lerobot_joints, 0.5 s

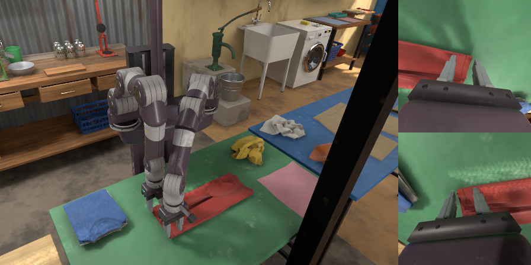R joints -6 41 25 118 1 -5 -5, 336 -161 832, -1 0 -100, -17 99 0, 40. L joints -39 66 20 46 0 47 -131, 475 -145 836, 1 0 -100, 17 -99 0, 40. Torso joints 755. Base. Camera 1100 -418 1709, -73 41 -55, 46 89 6
{"right_j1.pos": -5.9, "right_j2.pos": 41.3, "right_j3.pos": 25.2, "right_j4.pos": 118.2, "right_j5.pos": 0.6, "right_j6.pos": -4.5, "right_j7.pos": -4.6, "right_grip.pos": 43, "left_j1.pos": -38.9, "left_j2.pos": 66.2, "left_j3.pos": 20.3, "left_j4.pos": 45.9, "left_j5.pos": -0.2, "left_j6.pos": 47.1, "left_j7.pos": -131.3, "left_grip.pos": 43, "t1.pos": 755.0, "forward.pos": 0.0, "left.pos": 0.0, "turn_left.pos": 0.0}

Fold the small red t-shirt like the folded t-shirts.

{"right_j1.pos": -6.0, "right_j2.pos": 42.5, "right_j3.pos": 25.6, "right_j4.pos": 117.3, "right_j5.pos": 0.3, "right_j6.pos": -5.4, "right_j7.pos": -4.1, "right_grip.pos": 43, "left_j1.pos": -38.9, "left_j2.pos": 67.0, "left_j3.pos": 20.5, "left_j4.pos": 45.6, "left_j5.pos": -0.1, "left_j6.pos": 46.3, "left_j7.pos": -131.2, "left_grip.pos": 43, "t1.pos": 755.0, "forward.pos": 0.1, "left.pos": -0.1, "turn_left.pos": 0.0}
